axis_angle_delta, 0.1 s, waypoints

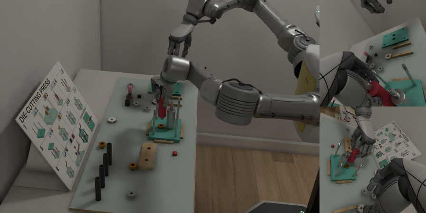R 595 -207 232, 1 0 -100, 64 77 0, 29, tips 15 28 135, 25 73 136, 7 74 135, -11 44 71. L 642 16 145, 1 -4 -100, -50 86 -4, 23, tips 15 -31 134, 26 -71 135, 7 -69 135, -11 -46 60. Base. Camera 561 1412 958, 6 -86 -51, -99 -10 5

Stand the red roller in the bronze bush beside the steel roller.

right position: 0.0 0.1 0.0; rotation: -0.86 0.05 0.50 0.3; gripper: 2.9; thumb: -0.1 0.0 0.0; index: 0.1 0.1 0.0; middle: 0.0 -0.1 0.0; ring: 0.0 0.0 0.0
left position: 0.0 0.0 -1.8; rotation: -0.79 -0.62 -0.04 0.4; gripper: 0.9; thumb: 0.1 -2.5 -0.9; index: -0.2 1.3 -0.4; middle: 0.0 1.1 -0.4; ring: 0.0 0.1 0.0
base: -0.1 -0.1 0.0
